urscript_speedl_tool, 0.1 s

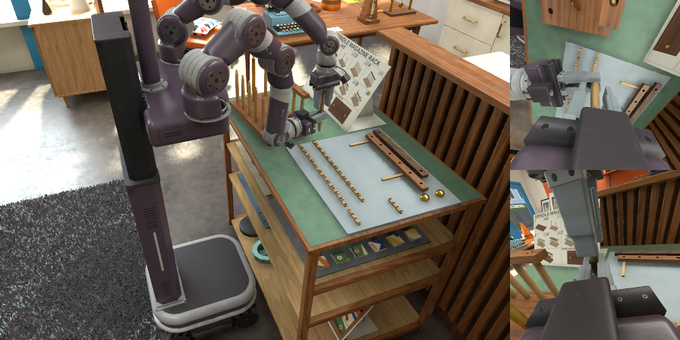R 235 753 1281, 78 1 63, 63 0 -78, 14. L 236 709 1280, 0 100 1, 89 0 45, 34. Base. Camera 908, 0 62 79, 100 1 0

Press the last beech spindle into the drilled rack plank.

speedl(in_tool([0.000, 0.003, 0.000, 0.00, 0.00, 0.00]), a=5) # right
rq_move(255) # right
speedl(in_tool([-0.001, -0.003, -0.001, 0.00, 0.00, 0.00]), a=5) # left
rq_move(255) # left
set_base([0.000, 0.000, 0.00])
